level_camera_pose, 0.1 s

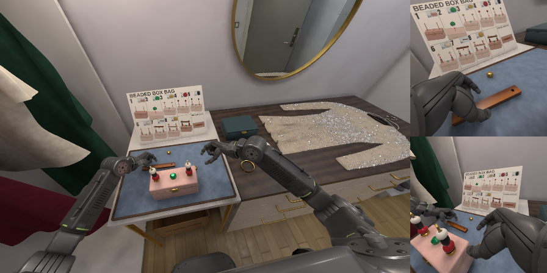R -1 455 335, -70 67 -25, -35 -1 94, 23, tips 13 14 105, 13 64 105, 5 37 62, -8 34 55, -18 32 50. L -252 582 388, 47 88 7, 15 0 -99, 24, tips 13 -14 104, 13 -65 106, 5 -36 62, -8 -34 56, -18 -33 50. Base. Camera 1463, 0 71 71, 100 0 0
R500614334430567475465499594023t500500500i500500500m500500500r500500500l500500500 L437646347547588507515500401024t500500500i500500500m500500500r500500500l500500500 B500500500

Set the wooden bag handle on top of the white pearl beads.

Rm500500499 L439649348547588507515500401024l501500499
